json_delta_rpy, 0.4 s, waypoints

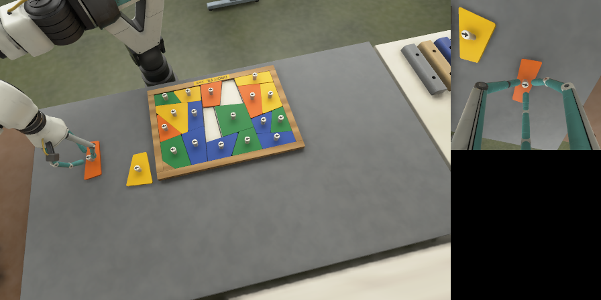R 333 -371 41, 0 -1 -100, -59 -81 1, 28, tips 0 -21 200, 18 11 200, -18 10 199. Base. Camera 807 -151 700, -33 19 -92, 58 82 -4

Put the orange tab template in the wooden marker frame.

{"arm": {"position": {"x": 0.8, "y": 1.9, "z": -21.4}, "rotation": {"roll": 0.1, "pitch": -0.4, "yaw": 0.0}, "grip": 0.11, "thumb": {"thumb_x": 0.0, "thumb_y": 5.0, "thumb_z": 0.0}, "index": {"index_x": -4.0, "index_y": -3.0, "index_z": 0.0}, "middle": {"middle_x": 4.0, "middle_y": -2.0, "middle_z": 0.0}}, "base": {"forward": 0.0, "left": -0.1, "turn_left": 0.0}}
